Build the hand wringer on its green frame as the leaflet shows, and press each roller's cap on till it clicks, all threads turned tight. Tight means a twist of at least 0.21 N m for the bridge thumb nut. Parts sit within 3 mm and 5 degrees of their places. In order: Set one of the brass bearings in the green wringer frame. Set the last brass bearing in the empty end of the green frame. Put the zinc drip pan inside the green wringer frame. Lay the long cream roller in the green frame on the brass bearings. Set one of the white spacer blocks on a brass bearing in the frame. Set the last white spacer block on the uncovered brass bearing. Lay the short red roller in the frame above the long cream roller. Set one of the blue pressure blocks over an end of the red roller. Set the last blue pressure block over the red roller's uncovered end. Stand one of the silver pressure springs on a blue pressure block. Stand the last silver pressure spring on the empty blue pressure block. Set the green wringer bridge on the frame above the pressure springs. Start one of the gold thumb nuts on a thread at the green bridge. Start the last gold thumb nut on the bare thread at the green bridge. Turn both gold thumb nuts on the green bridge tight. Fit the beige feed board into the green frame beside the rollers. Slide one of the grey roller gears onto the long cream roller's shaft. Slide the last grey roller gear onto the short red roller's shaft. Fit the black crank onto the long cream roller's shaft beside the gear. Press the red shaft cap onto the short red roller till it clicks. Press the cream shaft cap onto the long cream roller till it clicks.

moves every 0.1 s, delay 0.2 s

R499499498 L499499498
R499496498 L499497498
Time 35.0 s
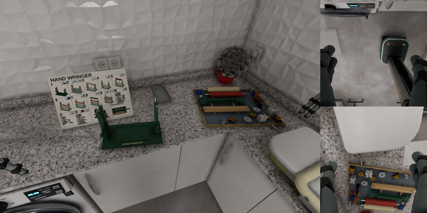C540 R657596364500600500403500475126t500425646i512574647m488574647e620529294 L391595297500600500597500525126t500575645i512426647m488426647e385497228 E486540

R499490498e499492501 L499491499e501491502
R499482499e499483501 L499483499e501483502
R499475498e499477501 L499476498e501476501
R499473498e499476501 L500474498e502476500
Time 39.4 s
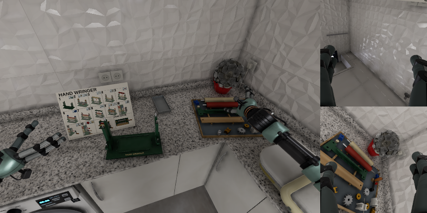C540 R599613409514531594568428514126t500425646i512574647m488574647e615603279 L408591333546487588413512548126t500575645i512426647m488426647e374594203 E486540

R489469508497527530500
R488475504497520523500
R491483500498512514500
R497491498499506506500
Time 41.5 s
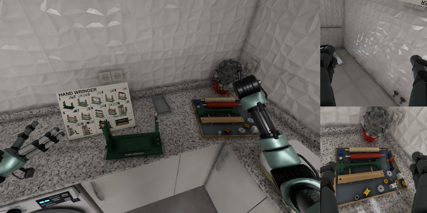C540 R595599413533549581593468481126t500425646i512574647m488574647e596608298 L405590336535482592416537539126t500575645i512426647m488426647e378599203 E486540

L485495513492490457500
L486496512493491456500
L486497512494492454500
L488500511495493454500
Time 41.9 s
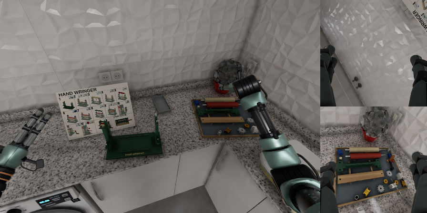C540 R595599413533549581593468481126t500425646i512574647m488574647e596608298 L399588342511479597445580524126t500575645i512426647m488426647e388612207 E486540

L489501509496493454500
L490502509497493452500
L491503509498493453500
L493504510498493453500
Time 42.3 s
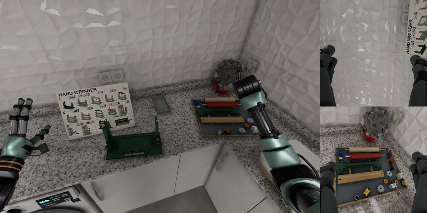C540 R595599413533549581593468481126t500425646i512574647m488574647e595608298 L393589348486487598514598515126t500575645i512426647m488426647e399622214 E486540

L494504509499493452500
L496505509499493453500
L497505508499492453500
L500505508499491454500
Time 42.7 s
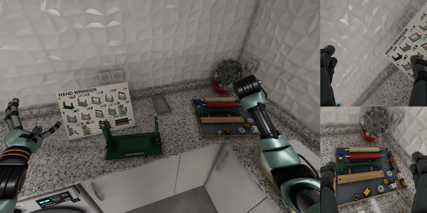C540 R595599413533549581593468481126t500425646i512574647m488574647e595608298 L390592352473503596571568518126t500575645i512426647m488426647e409628224 E486540

L501504507499490454500
L503504506498489454500
L504503504497488455500
L506501502497486455500
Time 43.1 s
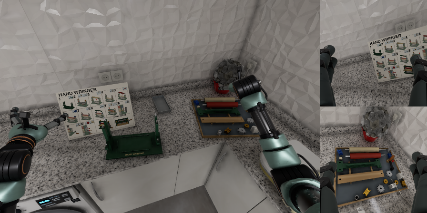C540 R595599413533549581593468481126t500425646i512574647m488574647e595608298 L391594355468522592594519528126t500575645i512426647m488426647e415629238 E486540

L507499500497486459500
L507498498497488467500
L506498497497491478500
L503499497498495489500
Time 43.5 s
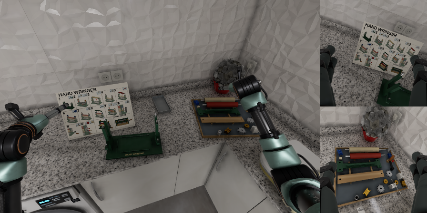C540 R595599413533549581593468481126t500425646i512574647m488574647e595608298 L394595356471546584581464547126t500575645i512426647m488426647e418626250 E486540

L500499498499498496500
hold
L499499499
E502501
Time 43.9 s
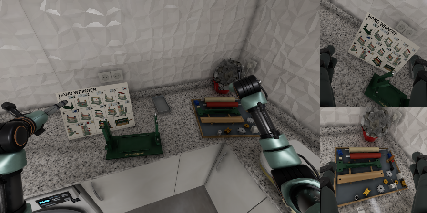C540 R595599413533549581593468481126t500425646i512574647m488574647e596608298 L395595355472549582577460550126t500575645i512426647m488426647e418625254 E486540

E517510
E539523
E557534
E556534
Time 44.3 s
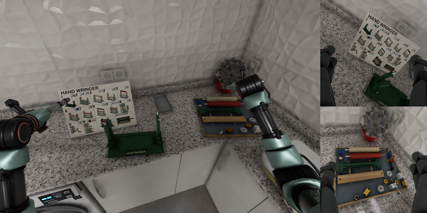C542 R610598404540549578591468474126t500425646i512574647m488574647e601607290 L405594365479549584581460544126t500575645i512426647m488426647e420624261 E490543

E538523
hold
hold
hold
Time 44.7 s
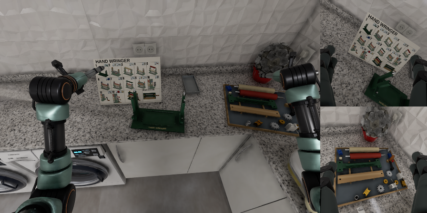C548 R636597386552549570585468459126t500425646i512574647m488574647e608606274 L428593379492549587587460530126t500575645i512426647m488426647e426623275 E500548

hold
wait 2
B500499502
B498496512
B495490528
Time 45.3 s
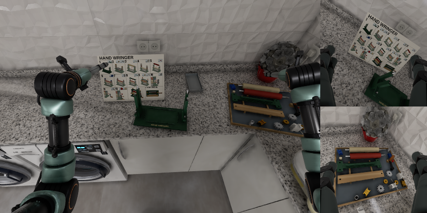C548 R637597385552549570585468459126t500425646i512574647m488574647e609606274 L429593380493549587587460529126t500575645i512426647m488426647e426622275 E500549

B491483544
B489477557
B488474567
B488473571
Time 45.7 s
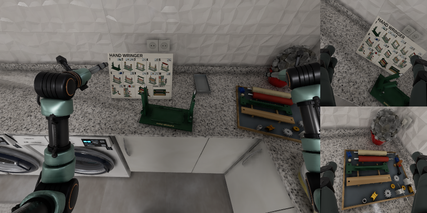C548 R637597385552549570585467459126t500425646i512574647m488574647e610606273 L429593379493549587587460529126t500575645i512426647m488426647e427622274 E500549

B487473572
B488474569
B490477561
B492481550
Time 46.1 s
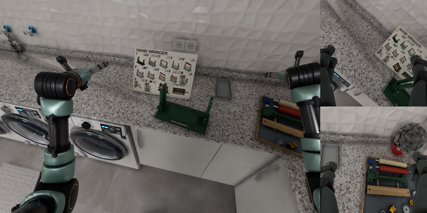C548 R637597385552549570585468459126t500425646i512574647m488574647e608606274 L429593380493549587587460529126t500575645i512426647m488426647e426622276 E500549

B494487535
B496493519
hold
hold
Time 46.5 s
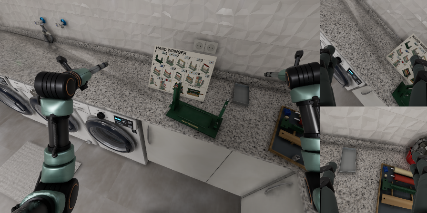C548 R637597385552549570585468459126t500425646i512574647m488574647e608606274 L429593380493549587587460529126t500575645i512426647m488426647e425622276 E500549

hold
hold
hold
hold
